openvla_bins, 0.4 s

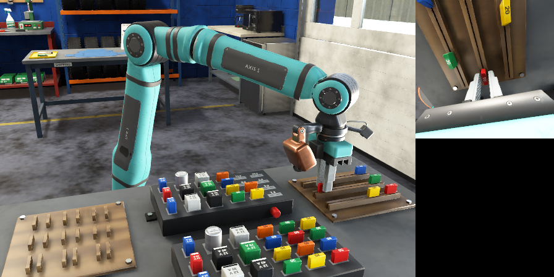R 282 110 910, -1 94 35, 30 34 -89, 18. Camera 460, 0 -93 -36

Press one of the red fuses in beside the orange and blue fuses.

128 128 127 128 128 128 0
